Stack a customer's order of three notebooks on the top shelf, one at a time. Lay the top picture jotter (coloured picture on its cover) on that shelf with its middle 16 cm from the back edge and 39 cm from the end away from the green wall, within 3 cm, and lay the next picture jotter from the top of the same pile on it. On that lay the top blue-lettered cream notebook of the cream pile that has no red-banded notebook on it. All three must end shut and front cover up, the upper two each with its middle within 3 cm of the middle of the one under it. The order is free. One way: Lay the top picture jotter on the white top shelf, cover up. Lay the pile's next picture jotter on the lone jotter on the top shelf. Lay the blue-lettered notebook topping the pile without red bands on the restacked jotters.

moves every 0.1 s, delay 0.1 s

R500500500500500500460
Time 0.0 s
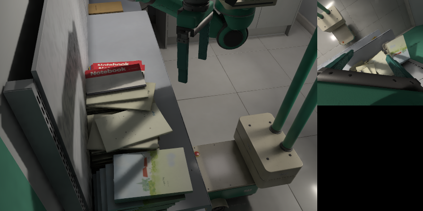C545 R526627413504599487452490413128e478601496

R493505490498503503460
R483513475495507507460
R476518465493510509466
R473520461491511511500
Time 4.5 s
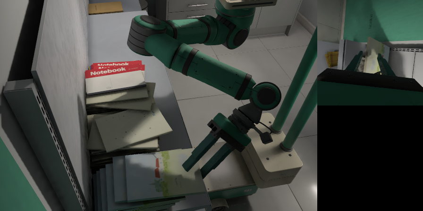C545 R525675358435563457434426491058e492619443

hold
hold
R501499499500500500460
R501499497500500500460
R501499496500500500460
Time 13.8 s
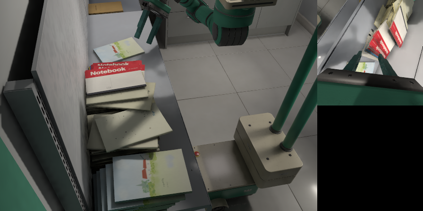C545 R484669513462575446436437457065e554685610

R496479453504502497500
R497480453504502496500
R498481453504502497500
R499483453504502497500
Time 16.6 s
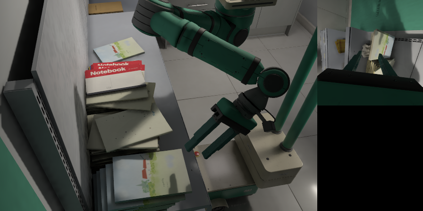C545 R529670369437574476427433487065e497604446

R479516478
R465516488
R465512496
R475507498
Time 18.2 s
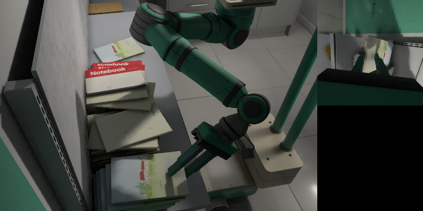C545 R514678358434571475429430490036e495610444

R505501492501500498490
R509497488
R507480491500499499490
R501461495500499500490
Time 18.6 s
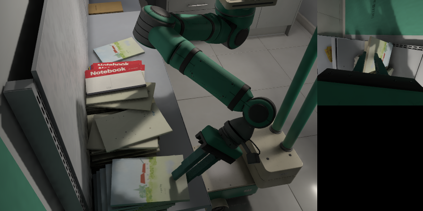C545 R517676354434571476429430489027e498610441

R493451497500500501475
R486450496499500502500e500486510
R478452494499500502500e494497509
R474456494500500502500e495495509
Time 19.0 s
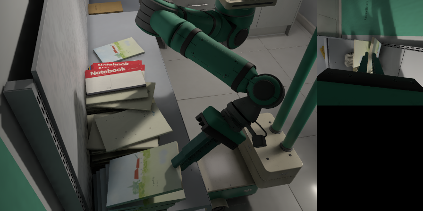C545 R513655352432569475431428490014e500602444

R481462496500500502500e498496506
R494469498e499502500
R499482500e499503498
hold
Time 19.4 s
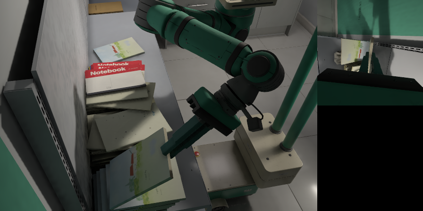C545 R506640350431568475432427490010e499602446

hold
R500499500
R499498500500500500500
R491493500500500494500
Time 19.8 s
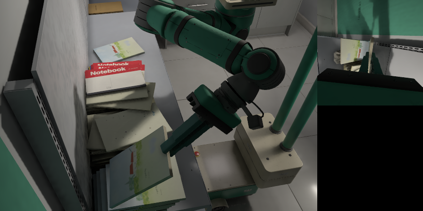C545 R506639351431568475432427490010e499602446

R481488500500500487500
R475485501500500484500
R476484500499500484500
R476483500499501484500
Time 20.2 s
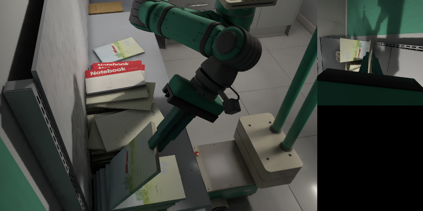C545 R498634351447581475419443490010e494603450

R477485500500501485500
R486495500500500491500
R496506500
R500507500
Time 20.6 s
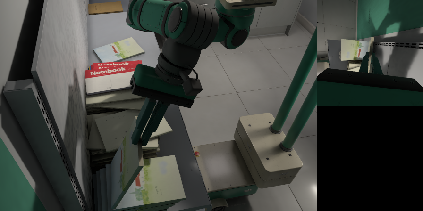C545 R490631351463590475409460490010e491605453

hold
hold
hold
R500501500500500499510
R500501500500500499507
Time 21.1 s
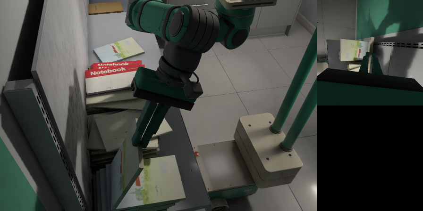C545 R491632351462589475409459490010e491606453

R499500500
hold
R499501500
R497508500
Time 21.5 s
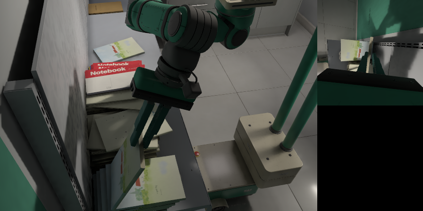C545 R490632351463590475409460490017e491606453

R494515500
R494512500
hold
hold
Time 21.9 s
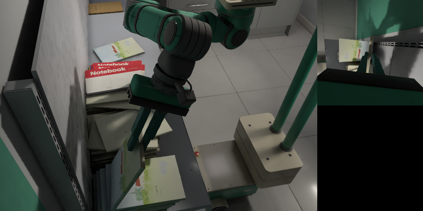C545 R488637351463589475409460490017e489609454

R501500500500500500483
hold
hold
R500497500
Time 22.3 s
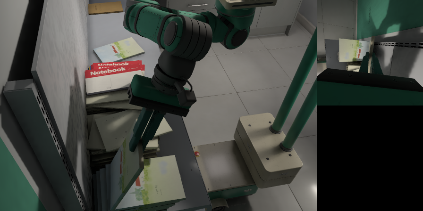C545 R489637351463590475409460490010e489609454

R500487499
R501477500e509491495
R501482500500500501500
R499494500
